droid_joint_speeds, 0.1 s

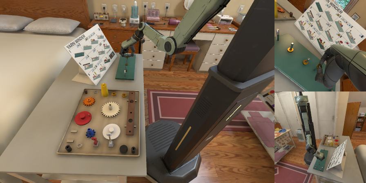R joints -2 19 74 35 -78 -68, 623 138 60, 1 1 -100, 39 92 1, 6, tips 22 38 129, 24 71 131, 8 54 76, -13 51 67. Torso joints 713. Base. Camera -282 526 630, 62 -35 -70, -45 -89 5

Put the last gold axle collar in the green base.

[-0.01, -0.01, -0.25, 0.04, 0.22, -0.15, 1.00, 0.000, 0.000, 0.000, 0.000, 0.000, 0.000, 0.000, 0.000, 0.000, 0.000, 0.000, 0.000, 0.000, 0.000, 0.000, 0.00]
